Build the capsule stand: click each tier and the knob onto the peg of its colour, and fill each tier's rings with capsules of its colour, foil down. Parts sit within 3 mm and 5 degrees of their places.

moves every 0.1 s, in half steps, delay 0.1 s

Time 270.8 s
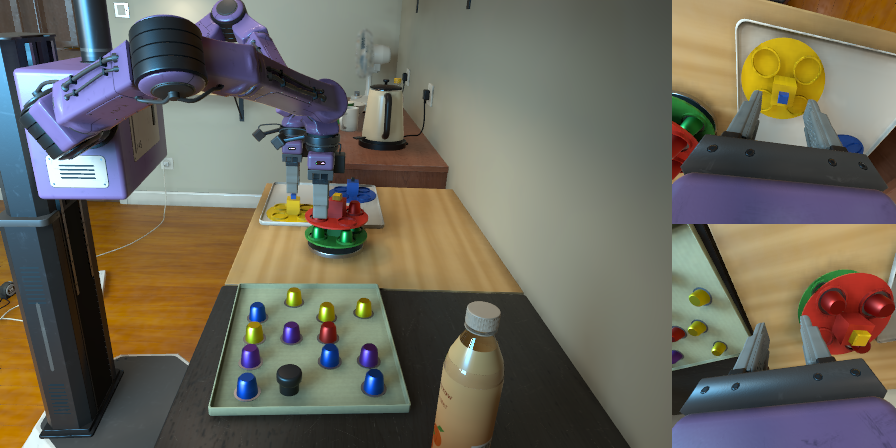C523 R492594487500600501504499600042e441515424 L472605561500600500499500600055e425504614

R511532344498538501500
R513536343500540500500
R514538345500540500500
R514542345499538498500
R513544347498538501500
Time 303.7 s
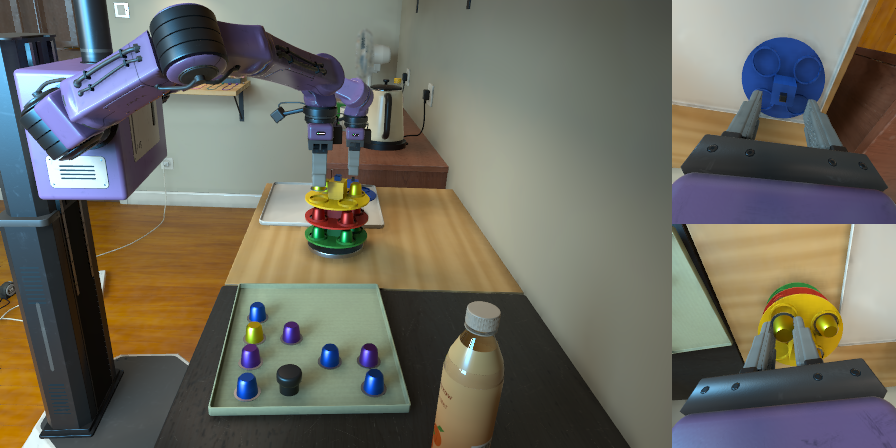C523 R490585508500600500492500600026e445511439 L512604603500600500499500600055e433525620

R499536498
R500522500
hold
R500504500
hold
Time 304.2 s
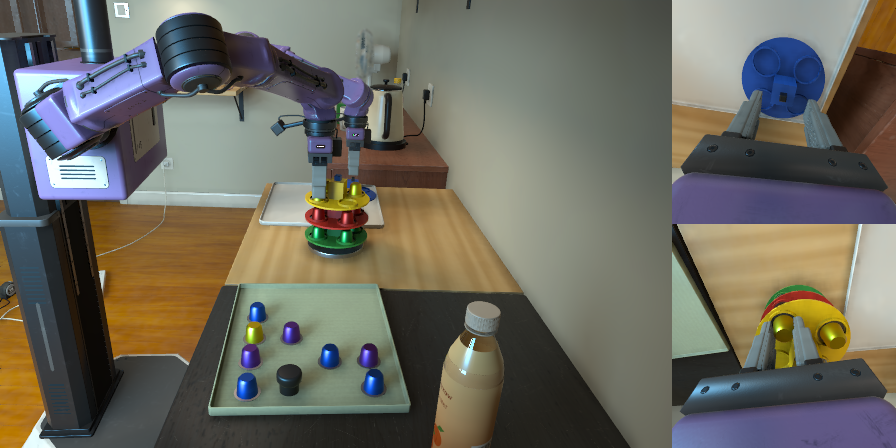C523 R490590508500600500492500600026e447514439 L512604603500600500499500600055e433525620

hold
R500502500501500502516
hold
hold
hold
R500484500
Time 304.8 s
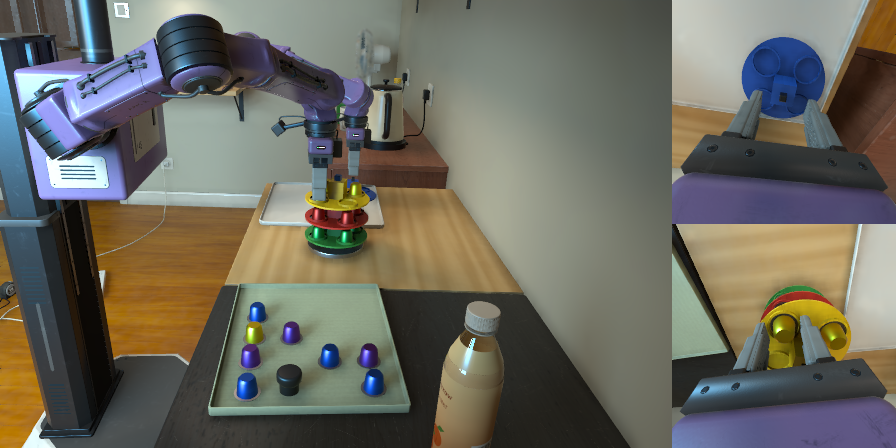C523 R490590508499600500492500600042e447515439 L512604603500600500499500600055e433525620

R500460500
R494448478499502498500
R483454440500506500500
R473476400500512500500
R466500373500518500500
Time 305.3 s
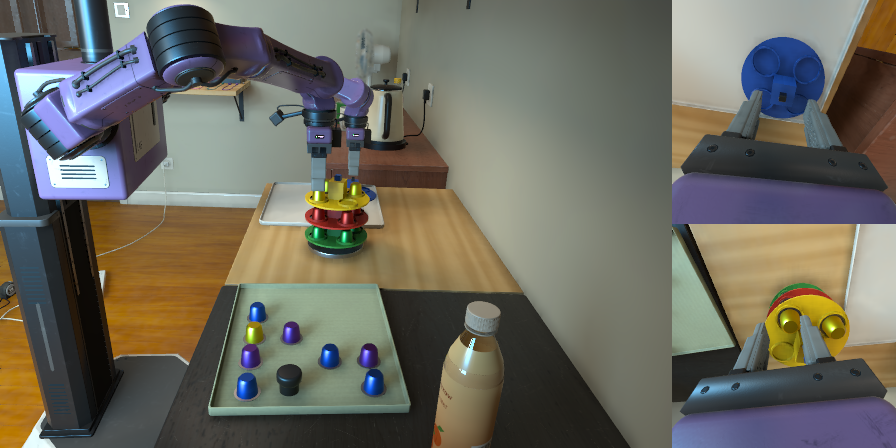C523 R489584504500600500494500600042e445512436 L512605604500600500499500600055e433525620

R463520361500524500500
R463534357500528500500
R461540358498532501500
R461544358498534501500
R461546358498534501500
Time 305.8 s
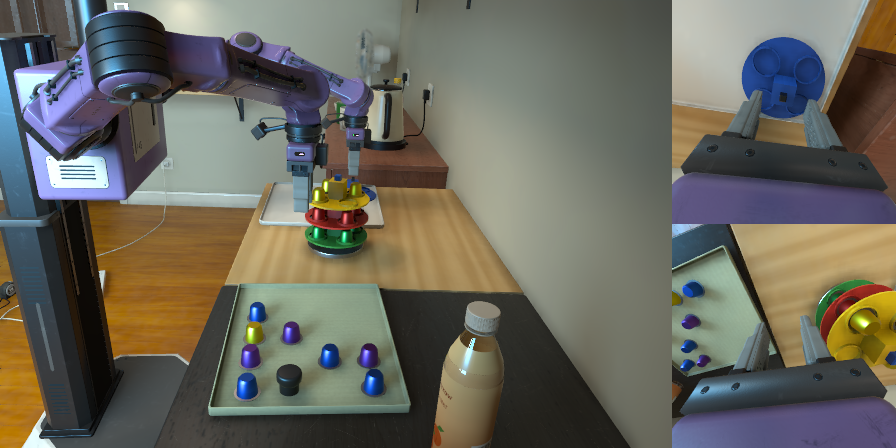C523 R483588478501600500510499600042e433514415 L512604603500600500499500600055e433525620

R461550358498534501500
R461552358498536501500
R462554359498536501500
R462556362498536501500
R462558362498534501500
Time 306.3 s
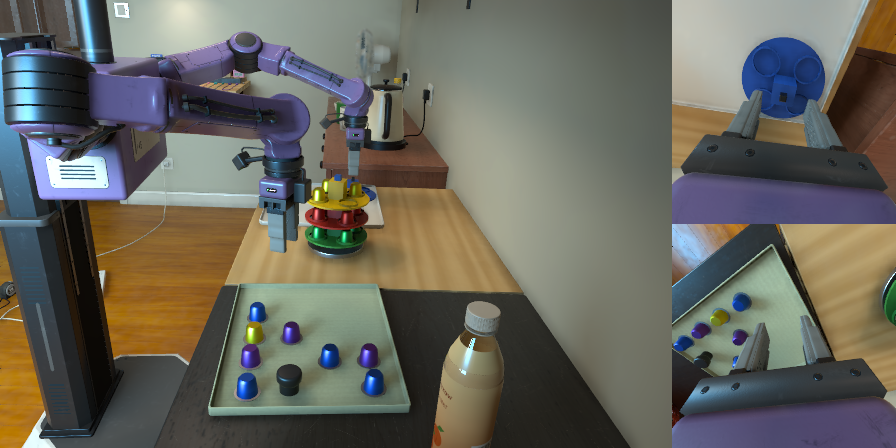C523 R476597452500600500532500595042e417524397 L512604603500600500499500600055e433525620

R463560364498532501500
R464562370499532503500
R466562385498528501500
R472558407498524501500
R479546433498516501500
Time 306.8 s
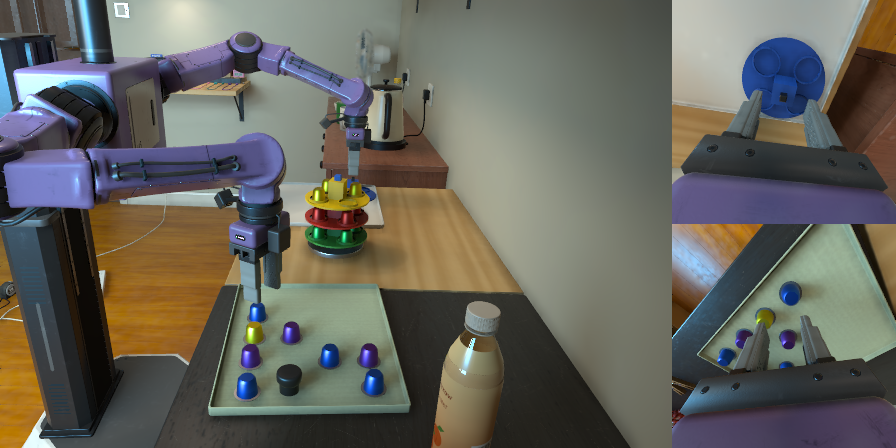C523 R470607428500600501550499587042e398546387 L512604603500600500499500600055e433525620

R488528461498510501500
hold
R498506492
hold
hold
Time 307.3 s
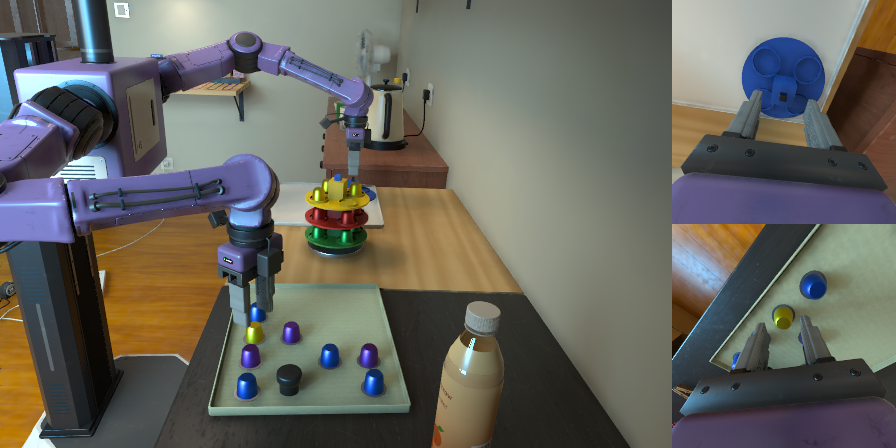C523 R468612421500600500555500584042e391556387 L512604603500600500499500600055e433525620

hold
R500516500
R500532500
R500544500
R499544498
R499530498
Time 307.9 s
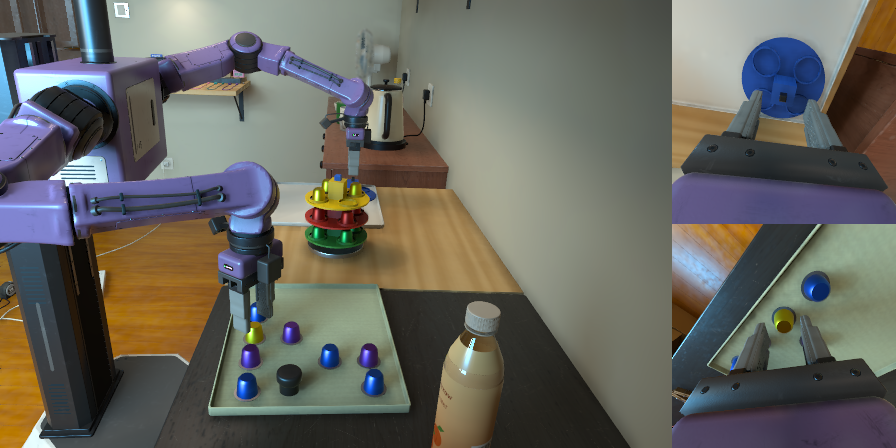C523 R468615421500600500555500584042e391556387 L512604603500600500499500600055e433525620

R500518500
hold
hold
R500500500
hold
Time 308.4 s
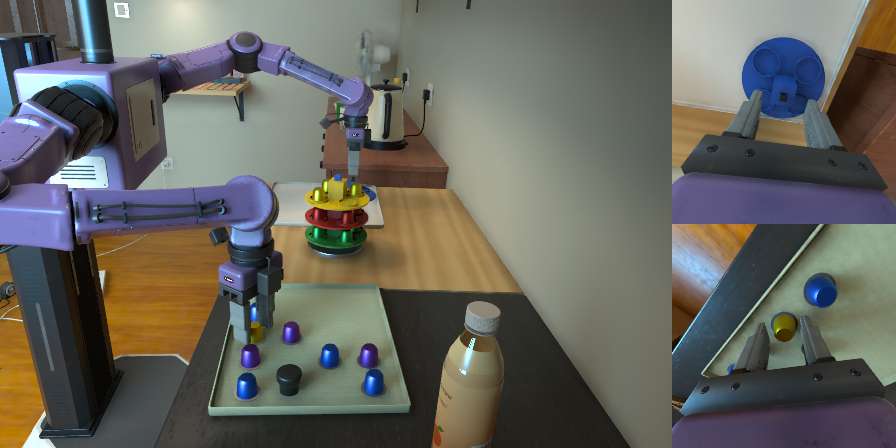C523 R468619421500600500555500584042e391556387 L512604603500600500499500600055e433525620

R500498500500500500482
hold
R500500500
hold
R501496502
R502476508
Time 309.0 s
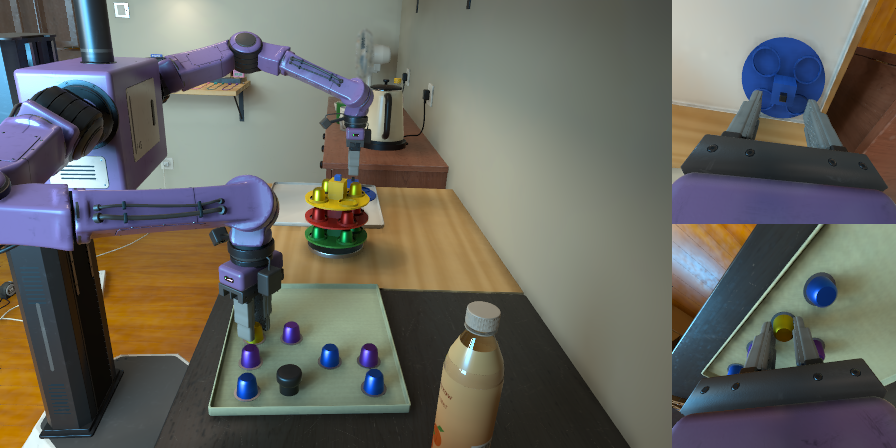C523 R468619421500600500555500584026e391556387 L512604603500600500499500600055e433525620

R510450520
R521426546
R532412569
R544408593
R550412607
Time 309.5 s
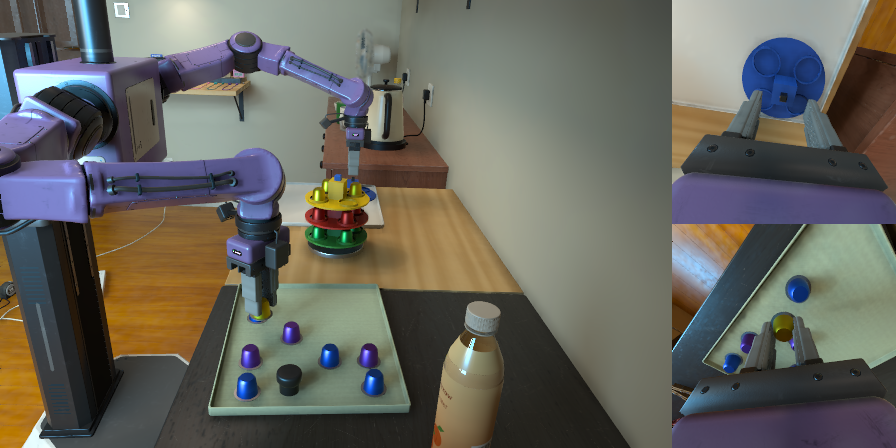C523 R471609427500600500555500584026e396549387 L512604603500600500499500600055e433525620

R555420619
R556428628
R558436631
R560440634
R561444636
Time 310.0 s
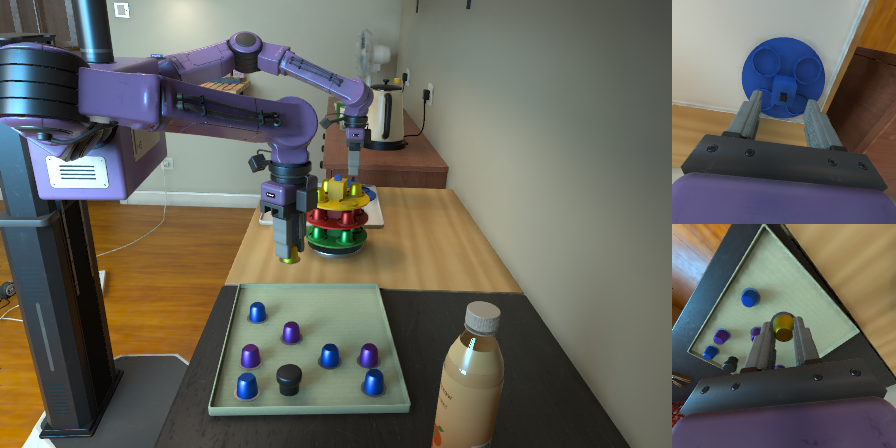C523 R481595449500600499555501583026e415523397 L512604603500600500499500600055e433525620

R562446638
R560450639
R562452638
R563456640
R563458640
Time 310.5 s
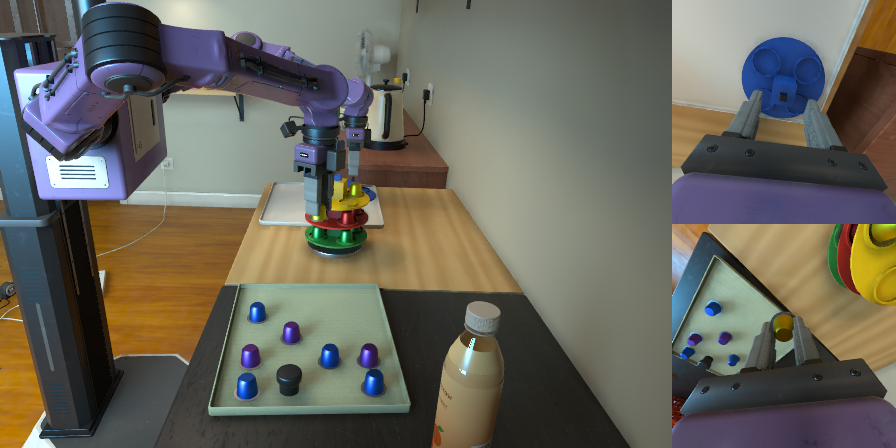C523 R492585474500600499555501583026e432512415 L512604603500600500499500600055e433525620

R562464638
R560470632
R552480614
R541492592
R526498559
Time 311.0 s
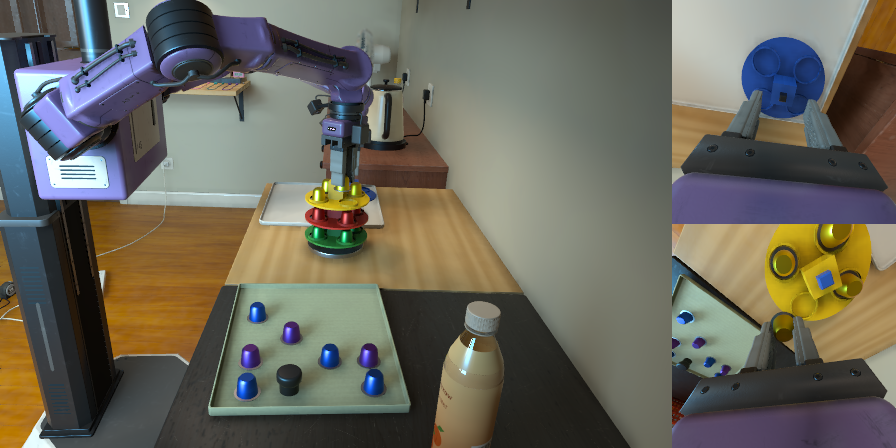C523 R503579498499600499555501583026e444510437 L512604603500600500499500600055e433525620

hold
hold
R502500503
hold
hold
R500522500 L500532500
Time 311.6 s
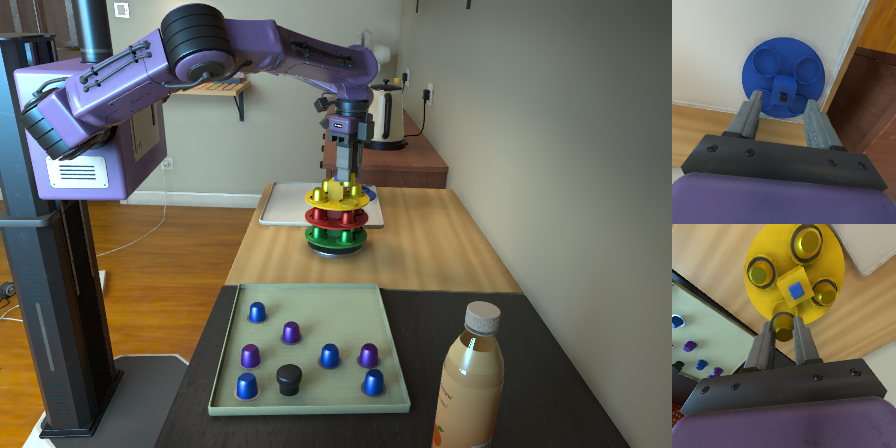C523 R506579503500600500555500583026e447511445 L512604603500600500499500600055e433525620

R502544499 L502562499
R502558499 L501584497
R502558499500502500500 L502586499
R502548499 L501562497
R500534500 L500536500
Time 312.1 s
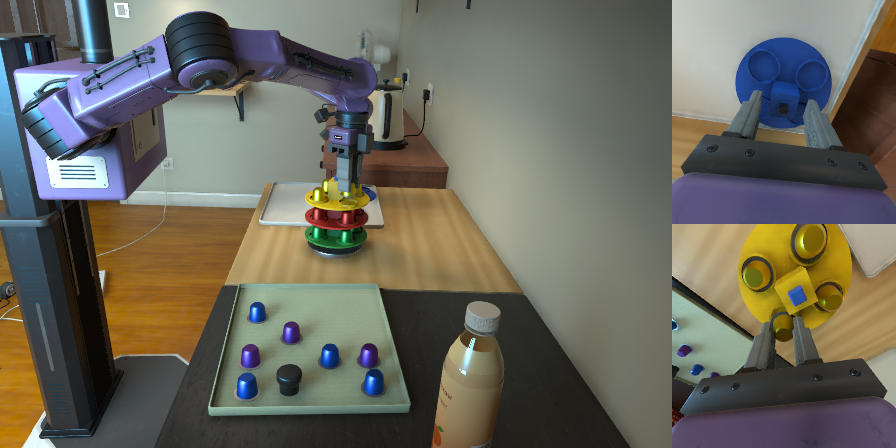C523 R506586503500600500555500583026e449514444 L512614603500600500499500600055e435529619

R497522499
hold
hold
R500502500
hold
hold
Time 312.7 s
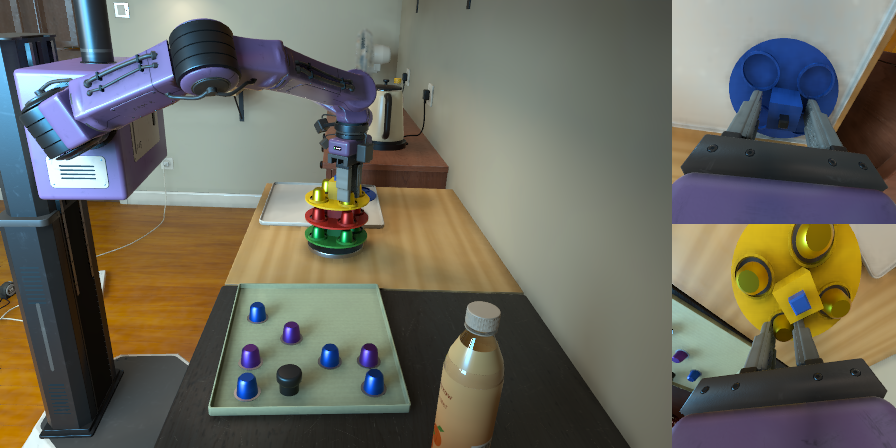C523 R506590503500600500556500583026e449516444 L512619603500600500499500600055e436532618

R500502500500500500516 L500500500500500500470
hold
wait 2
R500496500 L499496498
R500474500 L497478488
R496452493 L495454473e496476500
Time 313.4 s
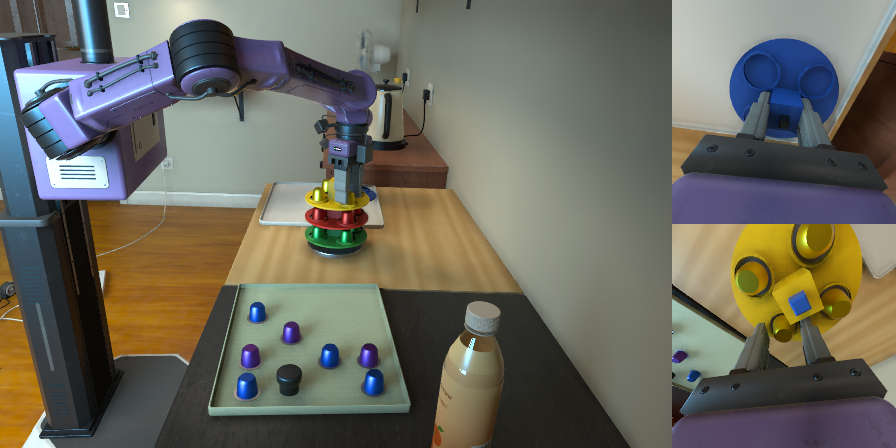C523 R506590503500600500556500583042e449516444 L512619603500600500499500600037e436532618

R478448464 L493428446500502500500e494462494
R457464428 L489412423500506500500
R438494397 L487404401500510500500
R430518379 L484402388501514502500
R426536372 L483404382501516502500
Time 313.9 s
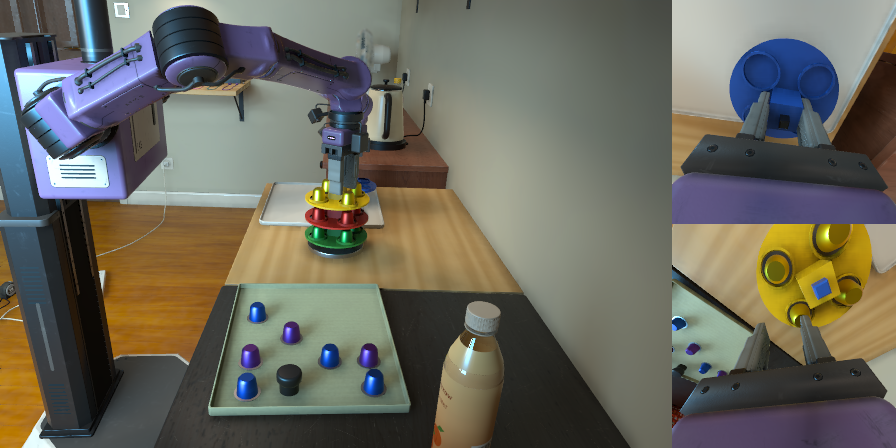C523 R502584496500600500556500583042e445512436 L511607594500600500501500600037e435525617

R424544373 L483408382501518502500e502454457
R423550376 L482410380500518500500
R423554376 L483412378500520500500
R423558376 L483412378500518500500
R425560375 L483414378500518500500
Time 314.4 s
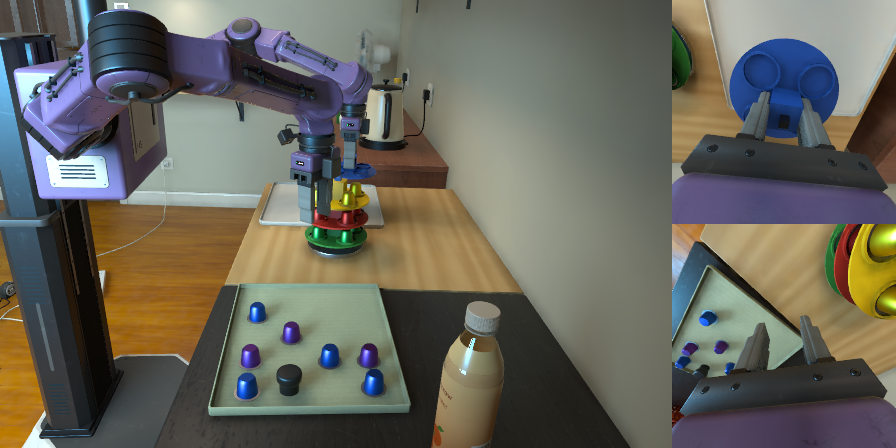C523 R488591472501600500556499583042e432515413 L508590572500600500512500599037e435515608

R426562377 L483416378500518500500
R427564378 L483422382500518500500e504476432
R427566383 L486434399500516500500
R431568390 L488448418
R442564411498498501500 L492466449500508500500
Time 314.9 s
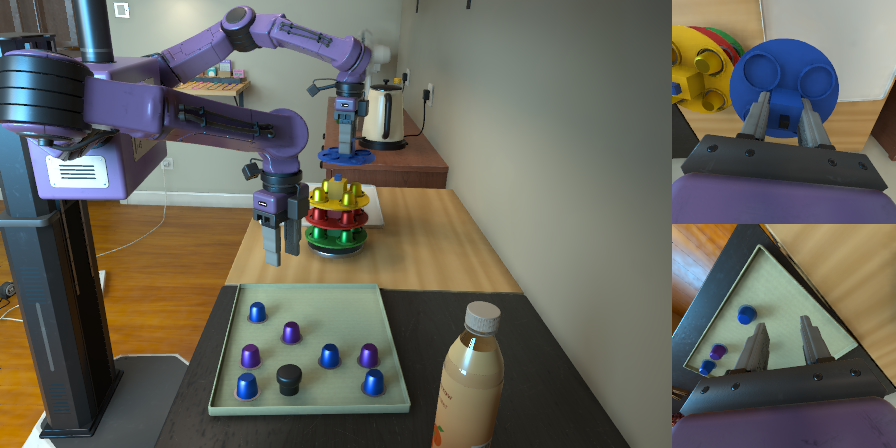C523 R475602449501600501556499583042e414526395 L505575549500600501524499597037e436509596

R455556433
R471538459 L498492489
R485522479
hold
hold
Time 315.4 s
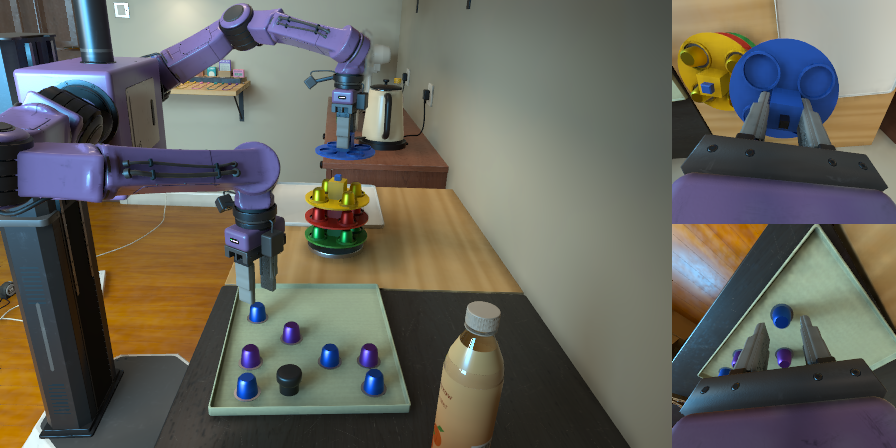C523 R467611436500600501555499584042e400543388 L504571543500600501527499596037e436508591

hold
hold
R500516500 L497500479
R500532500 L493500453
R500544500 L488498418
R499546498 L486498392
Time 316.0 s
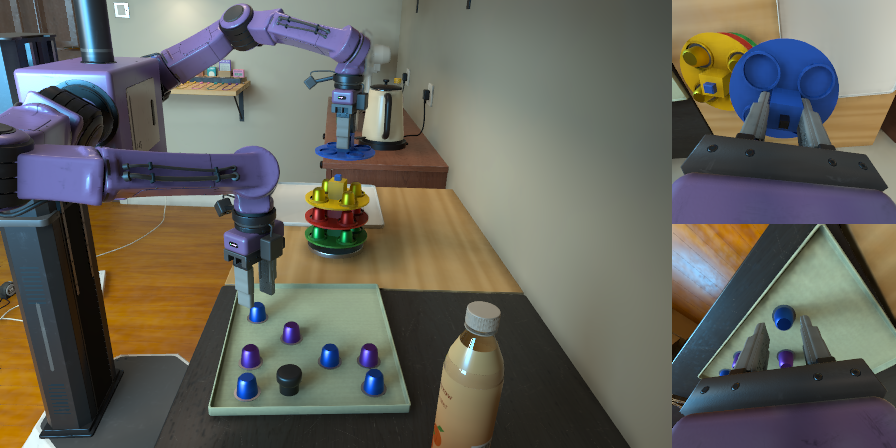C523 R467613436500600500555500584042e400543388 L504571541500600501527500596037e437508590

R499532498 L483500378e509516418
L483502375497500499500
L485510393
L488520418
L492526449
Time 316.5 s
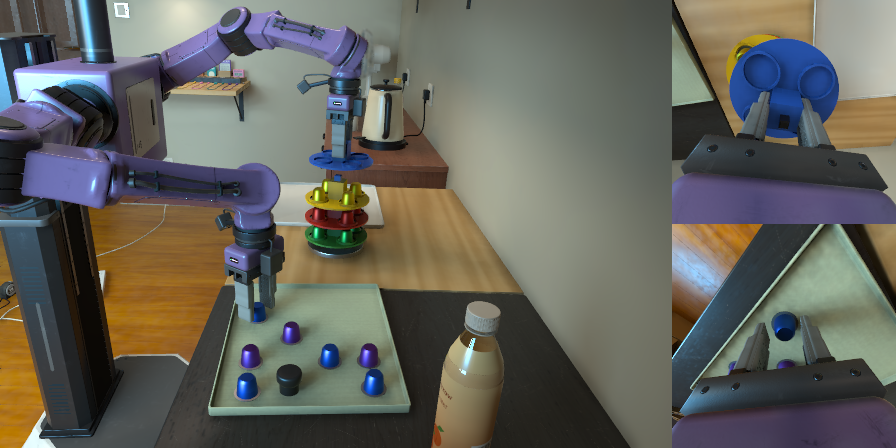C523 R467619436500600500555500584042e402541388 L501571520500600500527500596037e438511575

L496528474
L498528489
L499526498
L498524501
L498522501
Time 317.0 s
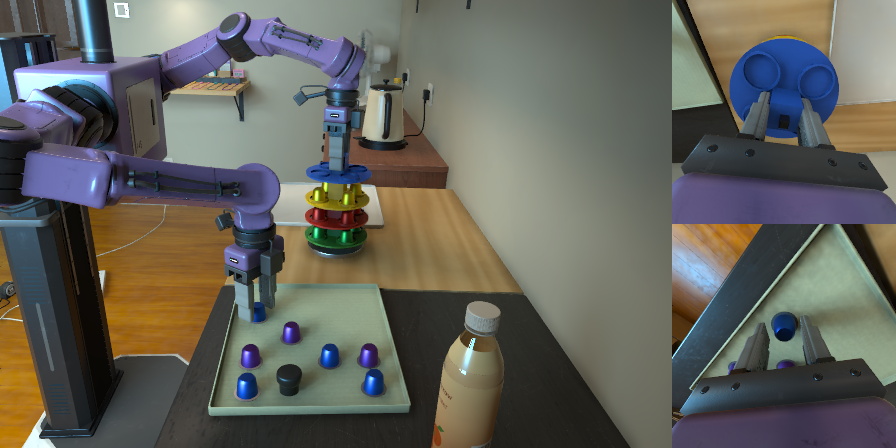C523 R467619436500600500555500584042e402541388 L501576513500600500527500596037e439513570

L500518500
hold
hold
hold
R500502500
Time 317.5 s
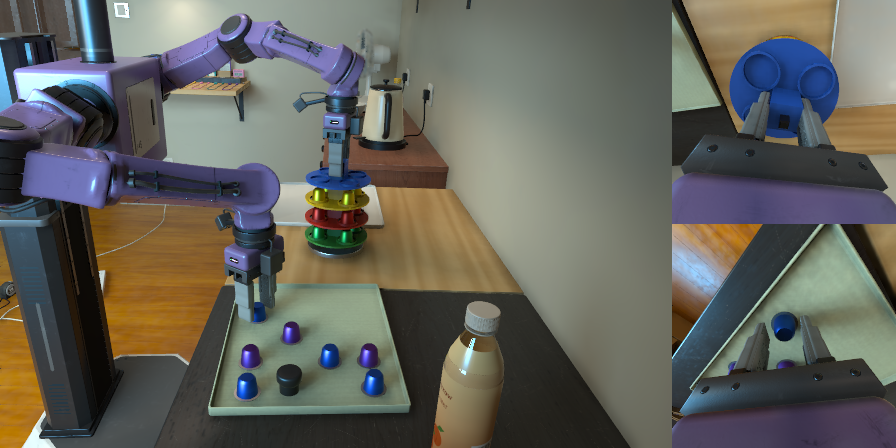C523 R467619436500600500555500584042e402541388 L500579513500600500527500596037e439514570

hold
hold
L500510500
L500520500
L500528500
L500534500
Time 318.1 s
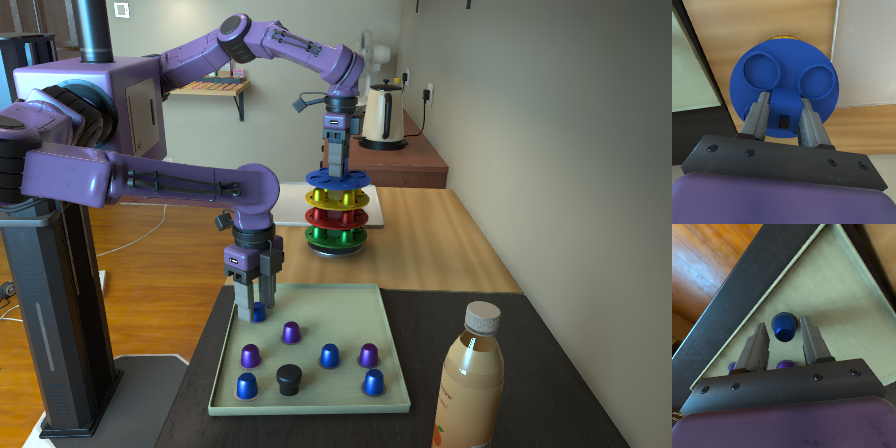C523 R467619436500600500555500584042e402541388 L500579513500600499527500596037e439514570

hold
L500532500
L503520501
L502508499
L500502500
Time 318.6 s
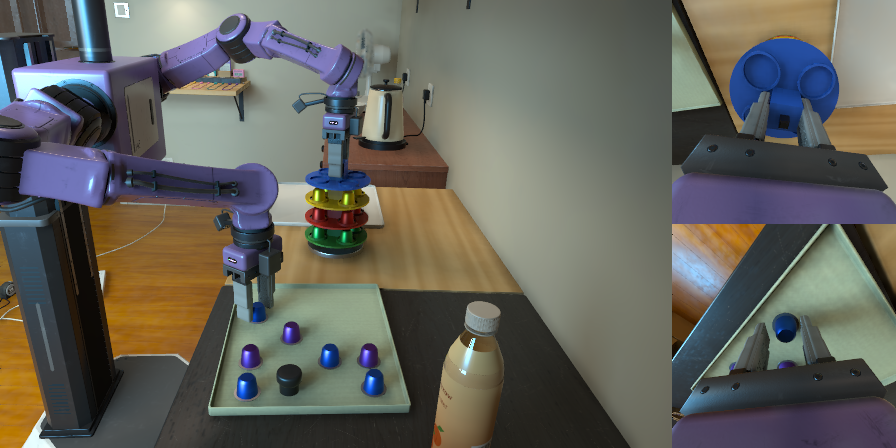C523 R466619436500600500555500584042e402541388 L500579513501600499527501596037e440514570

L500496500
hold
hold
hold
hold
R500500500500500500482 L500496500500500500518
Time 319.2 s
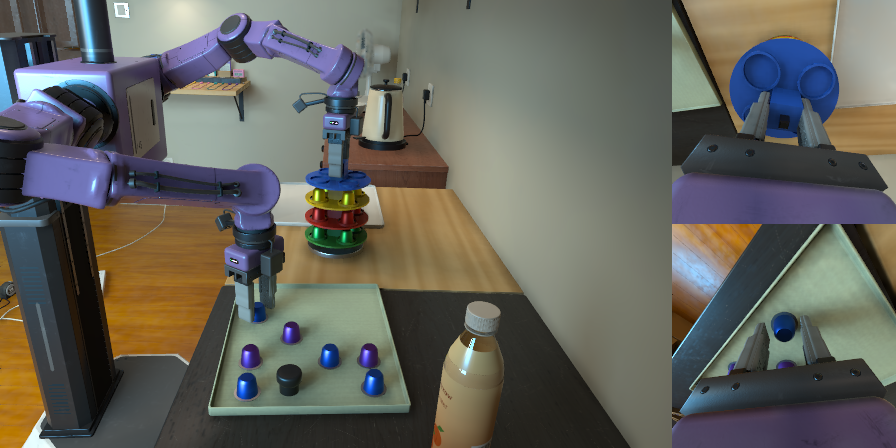C523 R467619436500600500555500584042e402541388 L500579513500600499527500596037e439514570

hold
hold
hold
R500486504 L501486502
R503462512 L501460502
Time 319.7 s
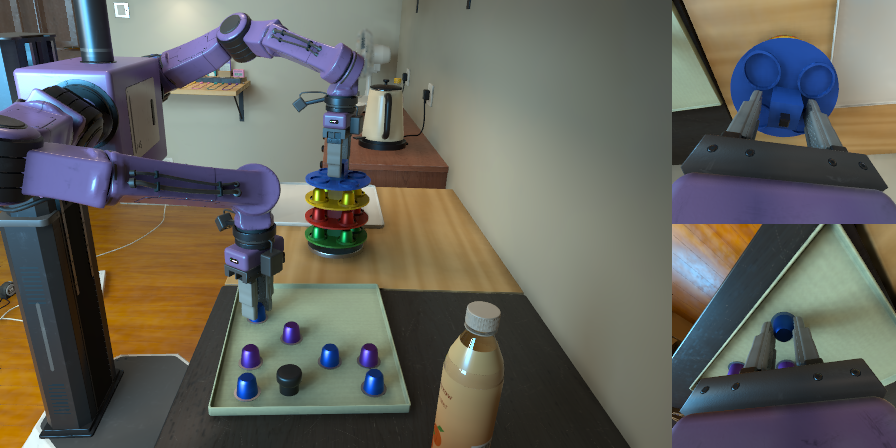C523 R467619436500600500555500584026e402541388 L500579513500600499527500596055e439514570

R509434530 L500426507e491482501
R517408552 L498396520e486470508
R524396574 L498396550e485462533
R529392592 L499420592e483456569
R531396605 L499454627501500502500e483460599
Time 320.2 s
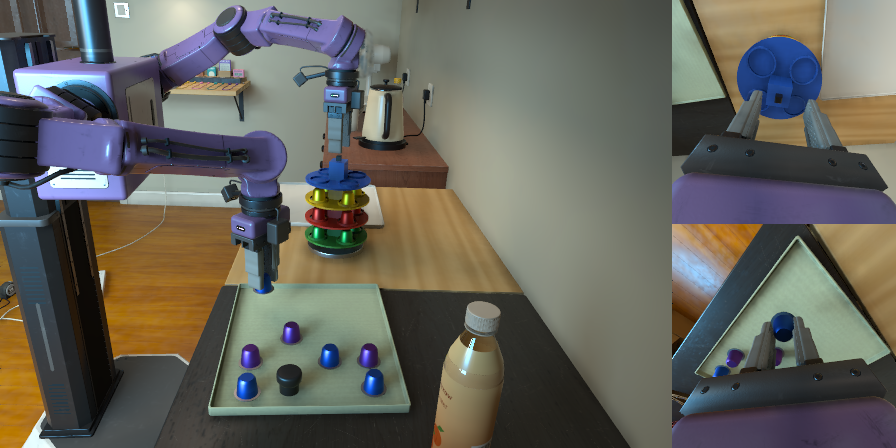C523 R469606443500600500555500583026e405534390 L500564517501600500527500596055e437510571

R534400615 L498484648e480468619
R535404621 L496504656e477478626
R537408625 L496518656e475490625
R538412626 L495526655e473498619
R539416628 L496530652e471506611
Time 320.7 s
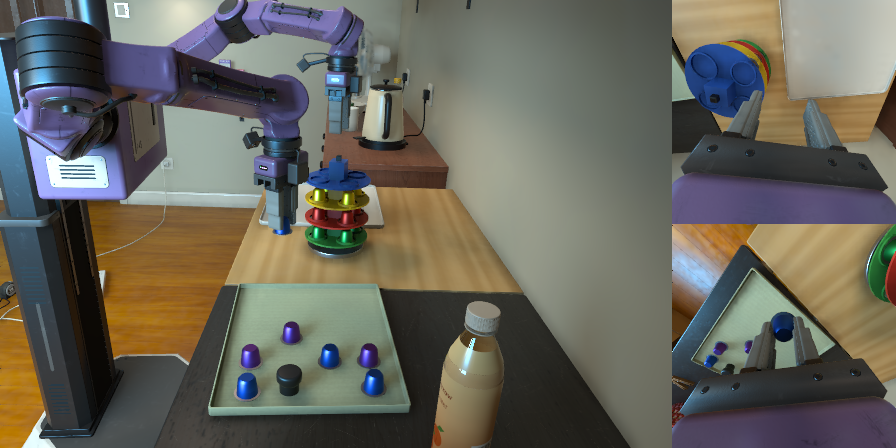C523 R476588464500600499555501583026e419516402 L500562544500600500527500596055e433504592

R540422630 L496532638e472510596
R540424630 L497528616e475512578
R542428631 L498522583e482512555
R543432633 L499512549
R542438636
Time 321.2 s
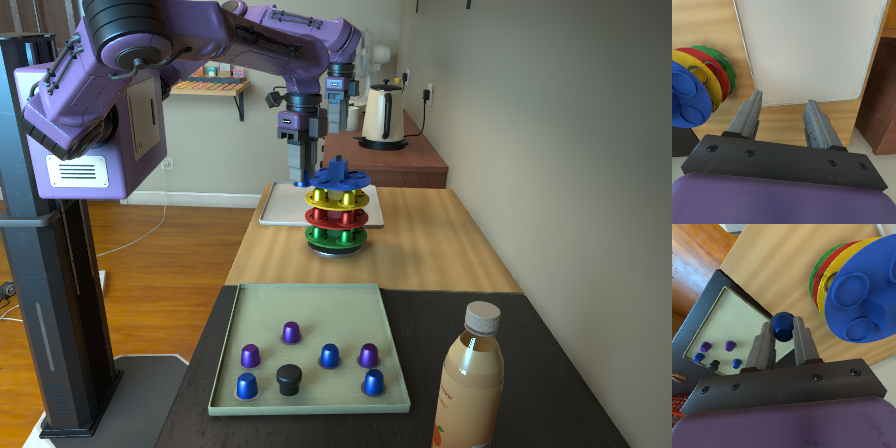C523 R483573488500600499555501583026e432505421 L500567567500600500527500596055e429505610

R543444638
R544456639
R544470639
R539494623502502499500
R529520592
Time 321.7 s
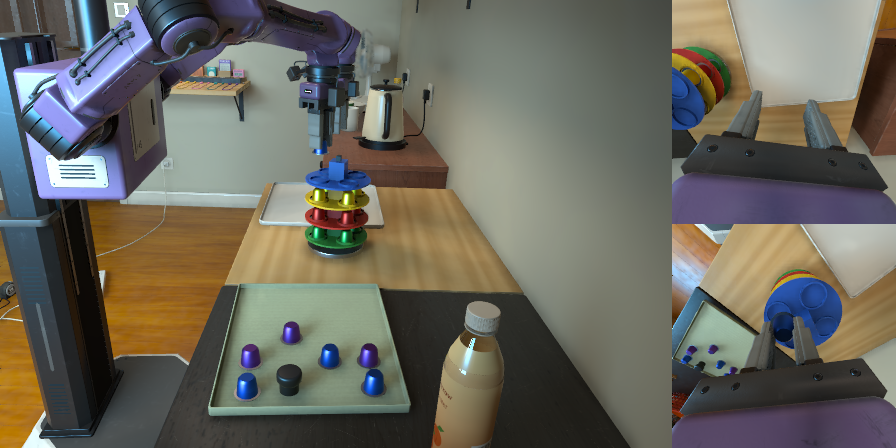C523 R491564514500600499555501584026e441502444 L500567569500600500527500596055e428506612

R521530558
R512526528
hold
hold
hold
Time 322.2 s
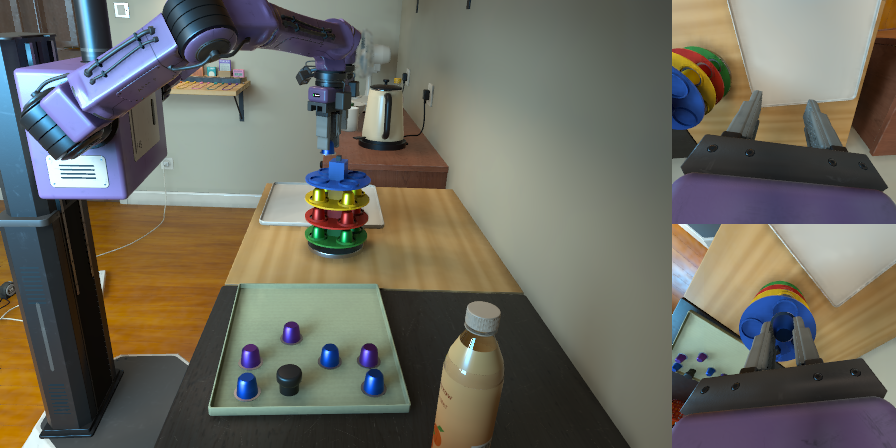C523 R494568524500600500556500583026e445505456 L500567568500600500527500596055e428506612

hold
R502524499
R502544499
R502558499
R502556499
R500546500
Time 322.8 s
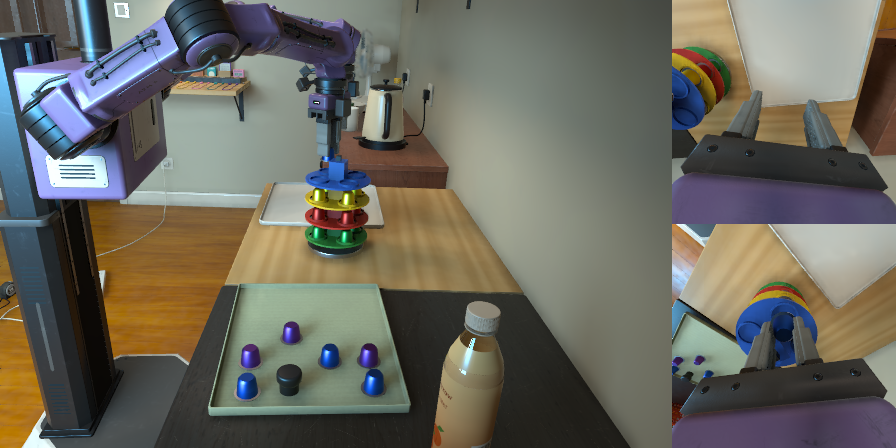C523 R494572524500600500556500583026e446507456 L500567568500600500527500596055e428506612

R500534500
R500522500
hold
hold
hold
